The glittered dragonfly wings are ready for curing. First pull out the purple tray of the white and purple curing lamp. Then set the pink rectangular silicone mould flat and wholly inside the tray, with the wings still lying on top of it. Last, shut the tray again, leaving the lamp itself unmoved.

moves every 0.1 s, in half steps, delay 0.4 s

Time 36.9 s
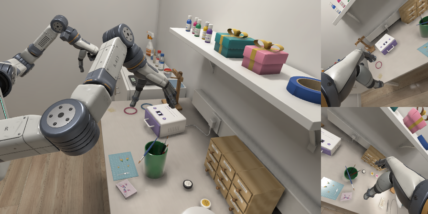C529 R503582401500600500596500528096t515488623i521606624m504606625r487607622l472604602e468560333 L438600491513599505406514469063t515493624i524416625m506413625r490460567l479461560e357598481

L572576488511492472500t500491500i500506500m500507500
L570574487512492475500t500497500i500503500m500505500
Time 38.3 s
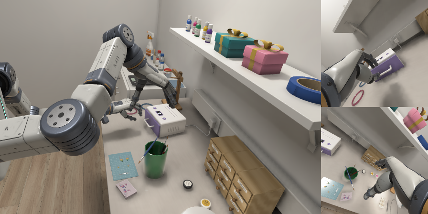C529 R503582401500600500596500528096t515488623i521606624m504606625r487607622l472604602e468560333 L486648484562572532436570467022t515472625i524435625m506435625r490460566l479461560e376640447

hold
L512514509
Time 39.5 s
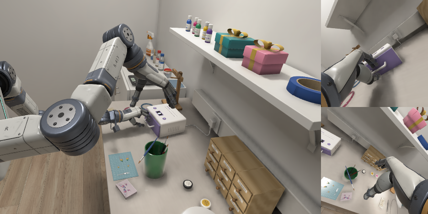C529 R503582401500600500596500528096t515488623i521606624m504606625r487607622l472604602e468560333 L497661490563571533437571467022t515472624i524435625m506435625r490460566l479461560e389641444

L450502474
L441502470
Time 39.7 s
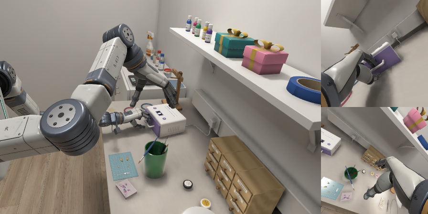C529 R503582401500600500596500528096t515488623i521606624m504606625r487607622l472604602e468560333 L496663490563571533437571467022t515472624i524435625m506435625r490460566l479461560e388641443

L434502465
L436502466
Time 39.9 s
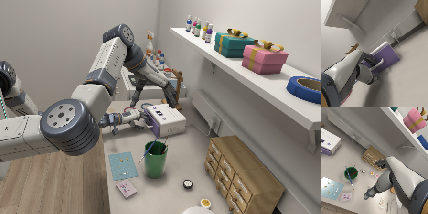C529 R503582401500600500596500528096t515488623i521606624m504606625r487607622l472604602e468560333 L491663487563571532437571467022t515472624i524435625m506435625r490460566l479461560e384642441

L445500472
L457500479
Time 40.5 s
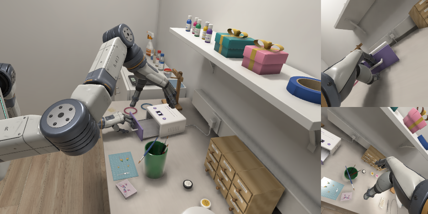C529 R503582401500600500596500528096t515488623i521606624m504606625r487607622l472604602e468560333 L474663478563571533437571467022t515472624i524435625m506435625r490460566l479461560e365644433

hold
L498496499t500507500i500493500m500493500
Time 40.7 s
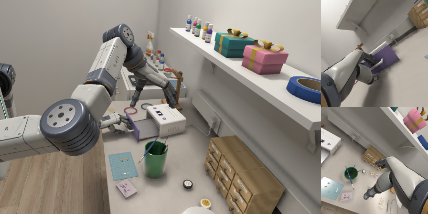C529 R503582401500600500596500528096t515488623i521606624m504606625r487607622l472604602e468560333 L471663477563571533437571467022t515472624i523434625m506435625r490460566l479461560e363644431

L494480498t500519500i500482500m500481500
L490462494t500518500i500482500m500481500
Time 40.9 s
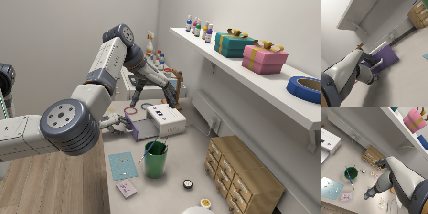C529 R503582401500600500596500528096t515488623i521606624m504606625r487607622l472604602e468560333 L471663477563571533437571467022t515472624i524434625m506435625r490460566l479461560e363644431

L482444486496500505500m500488500
L478438474490500513500t500505500e469480550
L490448455486498520500e494484547
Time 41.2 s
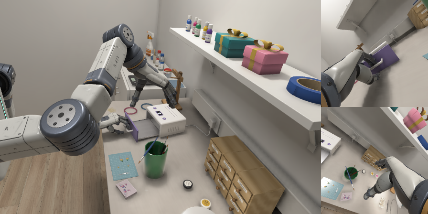C529 R503582401500600500596500528096t515488623i521606624m504606625r487607622l472604602e468560333 L470663477563571533437571467031t515476624i524430625m506430625r490460566l479461560e362644432

L505466439481498525500
L518480428478500528500
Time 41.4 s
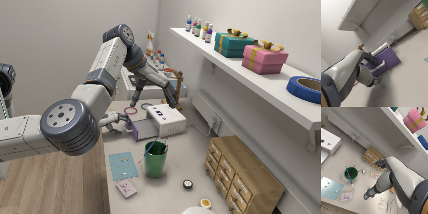C529 R503582401500600500596500528096t515488623i521606624m504606625r487607622l472604602e468560333 L469657476562571533437570467057t515489624i524417625m506416625r490460566l479461560e359642435

L524492423477500530500
L525494420477498532500
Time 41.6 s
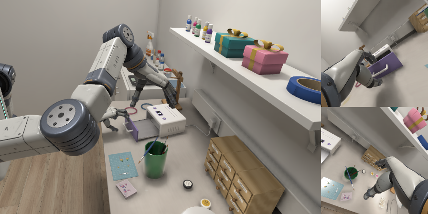C529 R503582401500600500596500528096t515488623i521606624m504606625r487607622l472604602e468560333 L467651472558576529433565464062t515492624i524415625m506415625r490460566l479461560e357640440

L527496422477496530500
L527498420476498529500e597504472
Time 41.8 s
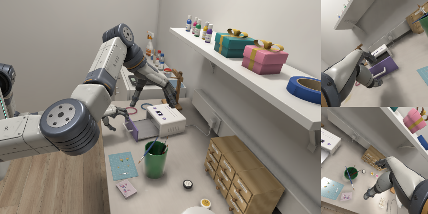C529 R503582401500600500596500528096t515488623i521606624m504606625r487607622l472604602e468560333 L468648464550583524427555459062t515492624i524415625m506414625r490460566l479461560e363641442

L525498420476498529500e591492493
L521498416479494522500e579484508
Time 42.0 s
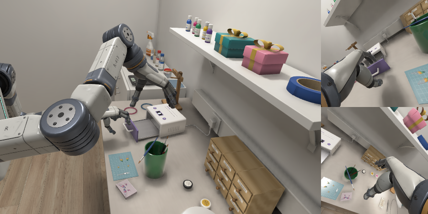C529 R503582401500600500596500528096t515488623i521606624m504606625r487607622l472604602e468560333 L470648455540590516422543454062t515492624i524415625m506414625r490460566l479461560e373643440

L518500412482492512500e562482507
L517500403486492507500e556482501
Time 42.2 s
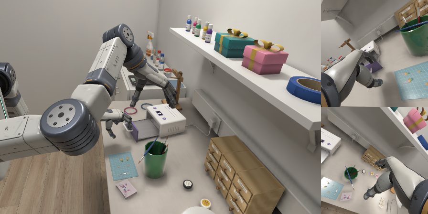C529 R503582401500600500596500528096t515488623i521606624m504606625r487607622l472604602e468560333 L473648446530595508419530450062t515492624i524415625m506414625r490460566l479461560e383644436

L516502399488492504500e555480492
L515506398488492502500e550482481
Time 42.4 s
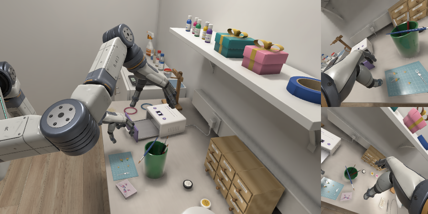C529 R503582401500600500596500528096t515488623i521606624m504606625r487607622l472604602e468560333 L475647437520598499417517447062t515492624i524415625m506414625r490460566l479461560e393642437

L514512400488492502500e540492460
L511522407489492500500e523500447
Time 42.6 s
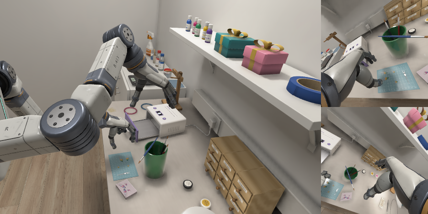C529 R503582401500600500596500528096t515488623i521606624m504606625r487607622l472604602e468560333 L478648423516598493418509443062t515492624i524415625m506414625r490460566l479461560e399640437

L509528422489492500500
L505526448492494499500
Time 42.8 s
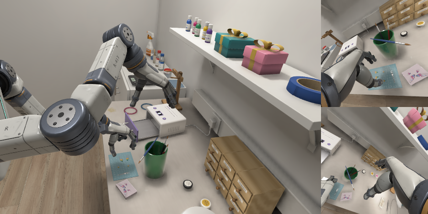C529 R503582401500600500596500528096t515488623i521606624m504606625r487607622l472604602e468560333 L479648412515598489420506440062t515492624i524415625m506414625r490460566l479461560e404638435

L503520471
L501512486497500501500
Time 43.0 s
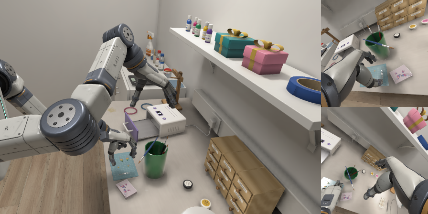C529 R503582401500600500596500528096t515488623i521606624m504606625r487607622l472604602e468560333 L480650403515598486422503438062t515492624i524415625m506414625r490460566l479461560e407638429

L500506494
hold
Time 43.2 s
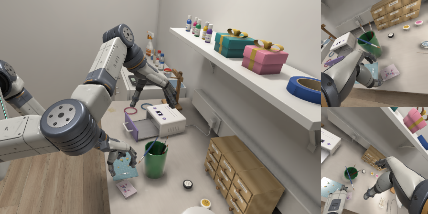C529 R503582401500600500596500528096t515488623i521606624m504606625r487607622l472604602e468560333 L481653396515597483423501436062t515492624i524415625m506414625r490460566l479461560e408638425

hold
hold
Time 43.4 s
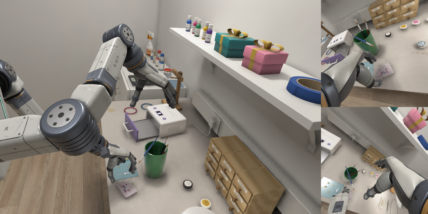C529 R503582401500600500596500528096t515488623i521606624m504606625r487607622l472604602e468560333 L482655393516597482424501435062t515492624i524415625m506414625r490460566l479461560e407638424

L504514500
L509530499
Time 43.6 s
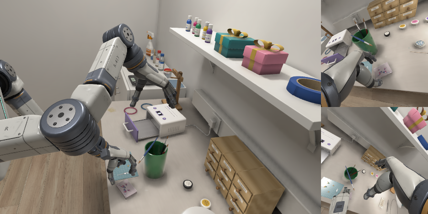C529 R503582401500600500596500528096t515488623i521606624m504606625r487607622l472604602e468560333 L482655393515597482424500435062t515492624i524415625m506414625r490460566l479461560e407639423

L509538499500502500500
L510540497
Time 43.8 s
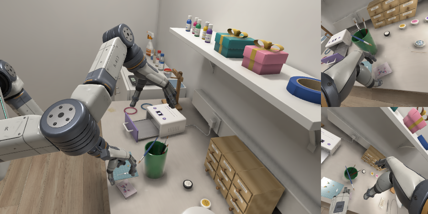C529 R503582401500600500596500528096t515488623i521606624m504606625r487607622l472604602e468560333 L482655393515597482424500435062t515492624i524415625m506414625r490460566l479461560e407639423

L509536495
L509528495
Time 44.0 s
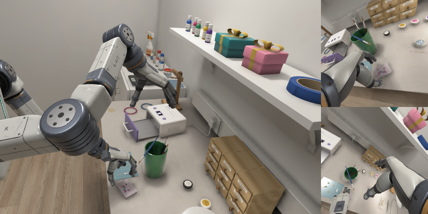C529 R503582401500600500596500528096t515488623i521606624m504606625r487607622l472604602e468560333 L483659392515597482424500435062t515492624i524415625m506414625r490460566l479461560e407639423

L506522496
L504516495
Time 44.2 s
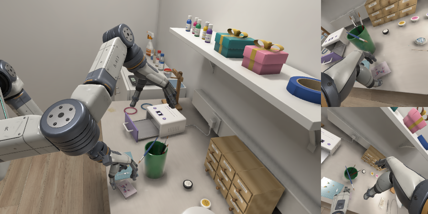C529 R503582401500600500596500528096t515488623i521606624m504606625r487607622l472604602e468560333 L484664392515597482423500436062t515492624i524415625m506414625r490460566l479461560e406639424

L501508496
hold
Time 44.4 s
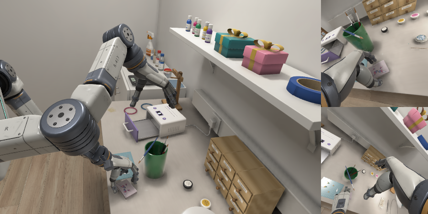C529 R503582401500600500596500528096t515488623i521606624m504606625r487607622l472604602e468560333 L485666392515597482423500436062t515492624i524415625m506414625r490460566l479461560e405640423

hold
L500504500t500487500i500512500m501511501
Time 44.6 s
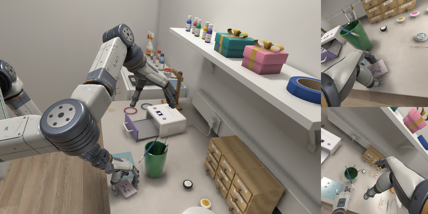C529 R503582401500600500596500528096t515488623i521606624m504606625r487607622l472604602e468560333 L485668391515597482423500436062t515492624i524415625m506415625r490460566l479461560e405640423

L500500500i500513500
Li500506500m500511500
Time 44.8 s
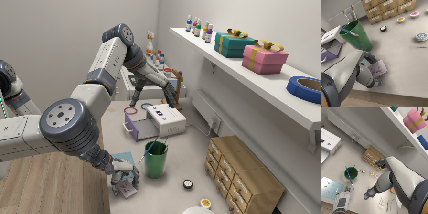C529 R503582401500600500596500528096t515488623i521606624m504606625r487607622l472604602e468560333 L485668391516597482424501435062t515492624i524415625m506415625r490460566l479461560e405640423

Lt500498500i499500500m499499500l500500499
Lt501492499i499502499m499500499r500500497l500500497
L498500499t501487498i499506499m500502499l501500497
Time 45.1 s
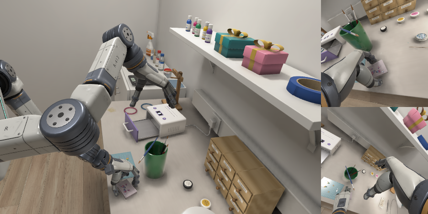C529 R503582401500600500596500528096t515488623i521606624m504606625r487607622l472604602e468560333 L485667391516597482424501436050t515486625i524421625m507419625r490460566l479461560e405640423

L497488501t501488498m500503499r500500497
L497476501t501487498i499510499m500507499r500500497l501499498
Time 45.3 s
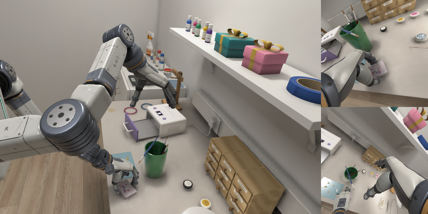C529 R503582401500600500596500528096t515488623i521606624m504606625r487607622l472604602e468560333 L485667391516597482423500436045t515483625i524423626m507423626r490460566l479461560e405640423

L492468503m500508499l501500498
L483466506t501487498r500500497l500500498e499500513
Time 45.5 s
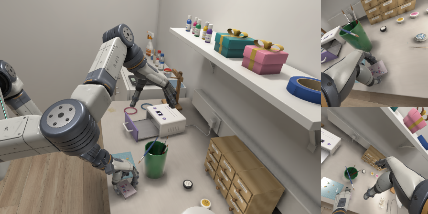C529 R503582401500600500596500528096t515488623i521606624m504606625r487607622l472604602e468560333 L485667391515597482423500436045t515482624i524423625m506422625r490460564l478461558e405640423

L480468507m500506499r500500497l500500498
L480472507
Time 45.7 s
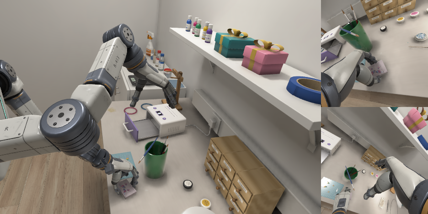C529 R503582401500600500596500528096t515488623i521606624m504606625r487607622l472604602e468560333 L485665391515597482423500436043t515481624i523423625m506422625r490460562l479460556e406639422

L488484504i500508499r500499498l500499498
hold
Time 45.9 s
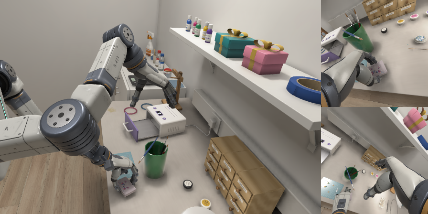C529 R503582401500600500596500528096t515488623i521606624m504606625r487607622l472604602e468560333 L484662392515597481423500436042t515481624i523424625m507424625r490460561l479460555e406639423

hold
L499490514500498500500r500499499l500499499
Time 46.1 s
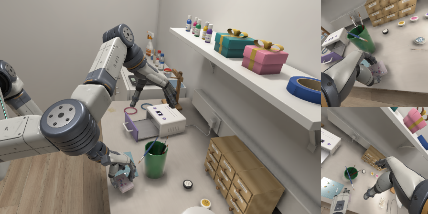C529 R503582401500600500596500528096t515488623i521606624m504606625r487607622l472604602e468560333 L481659393515597481423500436042t515481624i523424625m507424625r490460559l479460554e405640424

L495480535500494500500
L490478558500490500500
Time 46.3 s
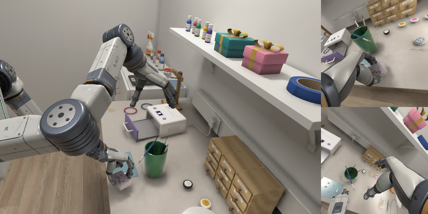C529 R503582401500600500596500528096t515488623i521606624m504606625r487607622l472604602e468560333 L480657393515597482423500436042t515481624i524424625m507424625r490459558l479460553e405640424

L485480580500486500500r499499499l500499499
L483484592498484499500e478500549
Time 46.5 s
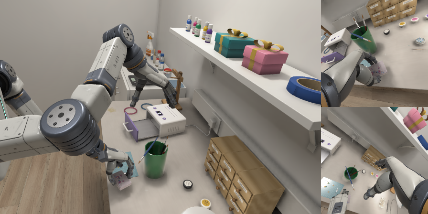C529 R503582401500600500596500528096t515488623i521606624m504606625r487607622l472604602e468560333 L480657393515597482423500436042t515481624i524424625m507424625r490459558l478459552e405640425

L482488598500484500500
L484490599500484500500
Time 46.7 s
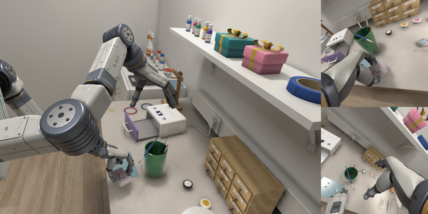C529 R503582401500600500596500528096t515488623i521606624m504606625r487607622l472604602e468560333 L479655398516597482425500433042t515481624i524424625m507424625r490458557l478459552e404640428

L487488598500484500500
L490486601500482500500
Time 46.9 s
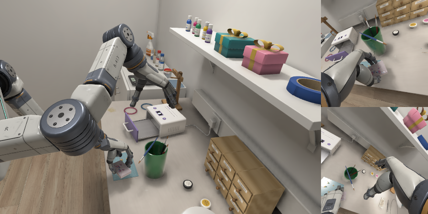C529 R503582401500600500596500528096t515488623i521606624m504606625r487607622l472604602e468560333 L478653408517597483429500429042t515481624i524424625m507424625r490458556l478458551e402640433

L494486597500484500500
L502484593500484500500e497484540
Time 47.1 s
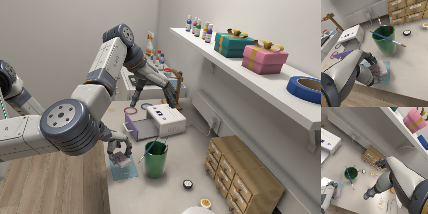C529 R503582401500600500596500528096t515488623i521606624m504606625r487607622l472604602e468560333 L476652419518597484434500425042t514481624i524424625m507424625r490458556l478458551e399640438

L509484585502486501500
L511486560502488501500
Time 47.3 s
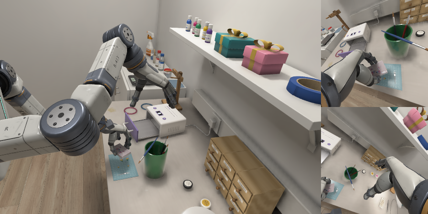C529 R503582401500600500596500528096t515488623i521606624m504606625r487607622l472604602e468560333 L474650430519597485438500421042t514481624i524424625m507424625r490458556l478458551e397639442

L512490541500492500500
L517492539500492500500
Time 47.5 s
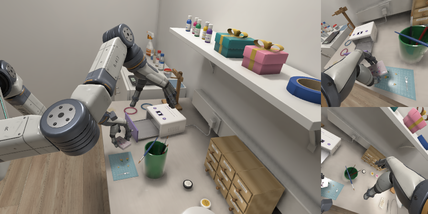C529 R503582401500600500596500528096t515488623i521606624m504606625r487607622l472604602e468560333 L474648441520597486443500418042t514481624i524424625m507424625r490458556l478458551e396637447

L523490550500490500500t502486498m499505499r500499500
L532490566500488500500
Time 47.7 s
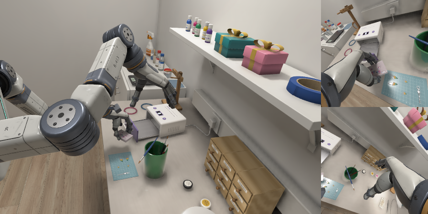C529 R503582401500600500596500528096t515488623i521606624m504606625r487607622l472604602e468560333 L475647449521597487448500415042t514481624i524424625m507424625r490458556l478458551e397636449

L538492582503486499500
L540498589503484499500
